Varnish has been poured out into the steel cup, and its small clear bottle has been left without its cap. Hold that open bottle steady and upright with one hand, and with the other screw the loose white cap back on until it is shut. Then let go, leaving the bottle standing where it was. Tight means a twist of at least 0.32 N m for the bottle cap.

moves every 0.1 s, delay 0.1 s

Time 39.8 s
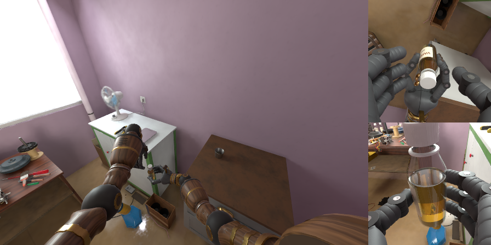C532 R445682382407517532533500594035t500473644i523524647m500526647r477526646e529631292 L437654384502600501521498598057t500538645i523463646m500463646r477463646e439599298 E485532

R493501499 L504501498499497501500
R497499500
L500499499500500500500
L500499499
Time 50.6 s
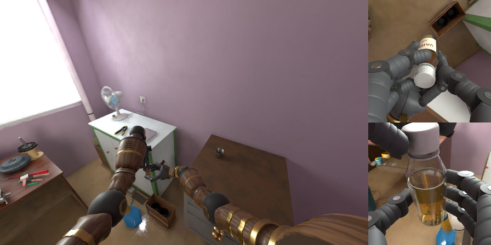C532 R443675381403518514515500599035t500473645i523523647m500526646r477526646e527622303 L440655381500600500478500597041t500525645i523488644m500466647r477471646e443602295 E485532

Lt500507500i500485502m500501500r500499500
Li500492500m500505500
R500499499 Li500496500r500503500
L500495498r500502500
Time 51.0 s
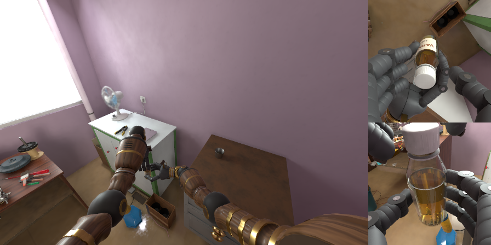C532 R443675381403518514515500599035t500473645i523523647m500526646r477526646e527622303 L440655381500600500478500597051t500534645i523469647m500465647r477465646e443602295 E485532

R500499499 L501490499
R501499500 L501485501
L501481501
L501483500
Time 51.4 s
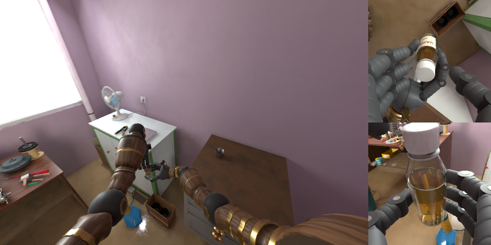C532 R443675381403518514515500599035t500473645i523523647m500526646r477526646e527622303 L440650381500600500478500598050t500534645i523467647m500467647r477467646e443601296 E485532

Ri500485495r500485495 L500490499
hold
hold
hold
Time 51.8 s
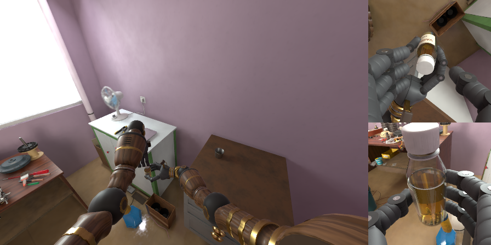C532 R443675381403518514515500599035t500473645i523523647m500525646r477525646e527622303 L440647382500600500478500598050t500534645i523467647m500467647r477467646e443601296 E485532

hold
hold
L499500498
hold
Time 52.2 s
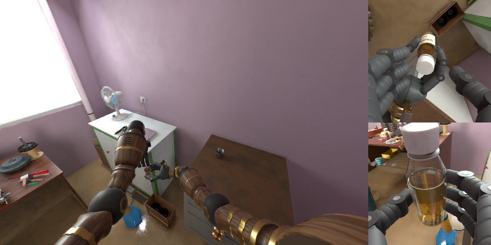C532 R443675381403517514515500599035t500473645i523523647m500525646r477525646e527622303 L440647381500600500478500598050t500534645i523467647m500467647r477467646e443601296 E485532

R500499500 L500500499
hold
hold
R505499500 L496497502501500500500
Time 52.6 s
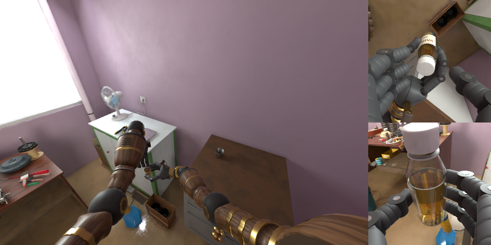C532 R443675381403517514515500599035t500473645i523523647m500525646r477525646e527622304 L440648381500600500478500597050t500534645i523467647m500467647r477467646e443601296 E485532

R512498500500502500500 L489495505504499500500
R522497501500504500500 L478492510507497501500
R531496502500506500500 L469490513509496501500
R542494503500507499500 L462490514511495501500
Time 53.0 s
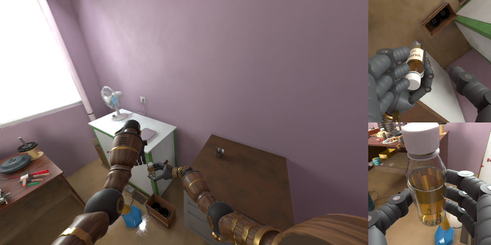C532 R452674382404518520520500598035t500473645i523523647m500525646r477525646e533631295 L431645386499600509474491596050t500534645i523467647m500467647r477467646e438601296 E485532

R550494503500509499500 L456496511512494501500
R555494504500510500500 L454504506511494501500
R555494504500509500500 L455510502510495502500
R555494505500509500500 L459515497508495502500
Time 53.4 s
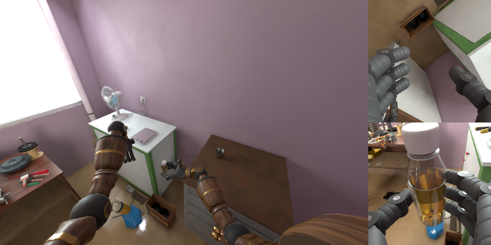C532 R472672383407520531532500595035t500473645i523523647m500525646r477525646e543639286 L414645390497597523467477592050t500534645i523467647m500467647r477467646e431605294 E485532

R555495505500510500500 L466517494506496501500
R555495504500510500500 L477515494503497501500
R555496504500510500500 L487510495502498501500
R556497505500510500500 L495504497
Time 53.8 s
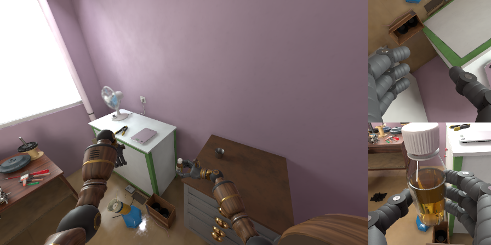C532 R497670385413521544545501589035t500473645i523523647m500525646r477525646e559643277 L401652389494595530463470588050t500534645i523467647m500467647r477467646e424611289 E485532

R556497504500510499500
R555498504500510499500
R554499505500510500500
R553500505500510500500
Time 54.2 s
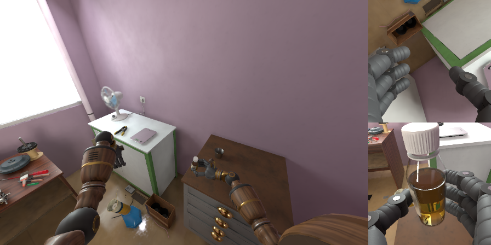C532 R521670388421522557558500581035t500473645i523523647m500525646r477525646e576642272 L399652388493595531462469587050t500534645i523467647m500467647r477467646e422612288 E485532

R554501505499510499500
R555502505499510499500
R555502505500510500500
R556503504500510500500
